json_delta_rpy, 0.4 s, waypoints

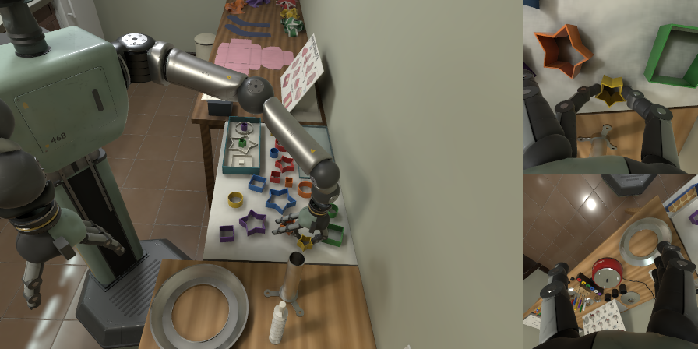R 439 -206 355, 0 0 -100, 0 100 0, 126, tips 0 -75 145, 23 74 147, 0 74 147, -23 74 147. L 647 337 33, -7 -4 -100, 92 39 -7, 28, tips 0 25 145, 23 -103 129, 0 -21 148, -23 -103 129. Base. Camera 860 -241 896, -41 58 -70, 79 61 5

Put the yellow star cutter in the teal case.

{"right": {"position": {"x": 0.2, "y": 0.1, "z": -0.1}}, "left": {"position": {"x": -0.3, "y": 0.4, "z": 21.2}, "grip": 0.10, "thumb": {"thumb_x": 0.0, "thumb_y": -4.9, "thumb_z": -1.0}, "index": {"index_x": 0.0, "index_y": 6.9, "index_z": 5.6}, "middle": {"middle_x": 0.0, "middle_y": 6.2, "middle_z": -2.2}, "ring": {"ring_x": 0.0, "ring_y": 6.9, "ring_z": 5.6}}}
